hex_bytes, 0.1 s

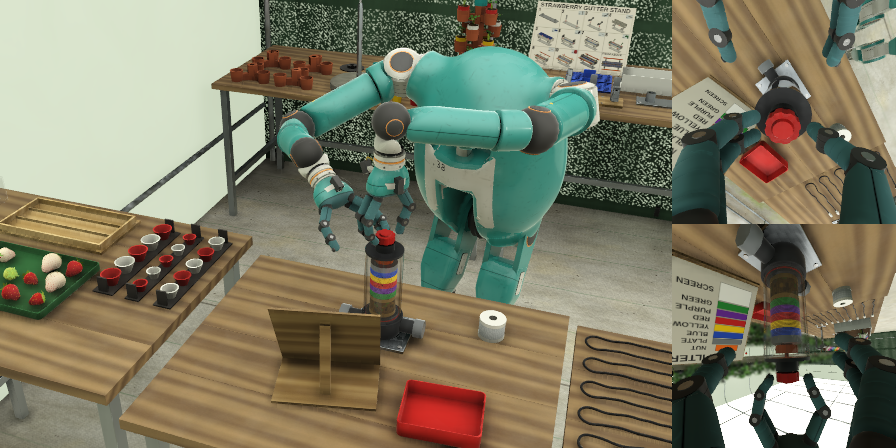R 52 776 1341, 49 50 -71, 82 1 57, 110, tips 0 -64 146, 12 63 147, -12 63 147. L 104 726 1275, 0 100 0, 85 0 52, 50, tips 0 34 146, 12 -33 147, -12 -33 147. Base. Camera 975, 0 49 87, 100 -1 0

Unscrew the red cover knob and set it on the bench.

80080080080080080020380080080080080080080080080080680680C7FF8007E2ABE8007EE800800811800800811800800800800
